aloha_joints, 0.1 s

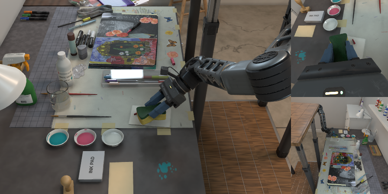R joints 29 100 125 135 163 73 -115, 406 -495 820, 22 -74 -64, -96 -27 -1, 40. Torso joints 232. Camera 1245 -528 1643, -74 1 -67, 1 100 0
[0.509, 1.741, 2.175, 2.357, 2.839, 1.273, -2.013, 0.42, 0.232]

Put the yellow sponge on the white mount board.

[0.463, 1.722, 2.165, 2.372, 2.876, 1.194, -1.928, 0.39, 0.232]
